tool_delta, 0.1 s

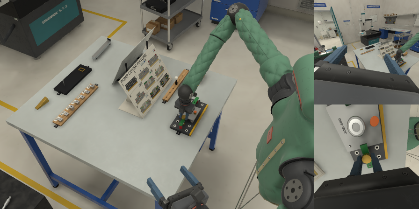R 125 1406 1182, 0 100 0, 85 0 -53, 27. L 10 798 442, -53 7 85, 82 30 49, 110. Base. Camera 1491, -2 74 67, 100 3 0

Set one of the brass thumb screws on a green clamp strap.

R500500501500500500515 L500499500 B500500500
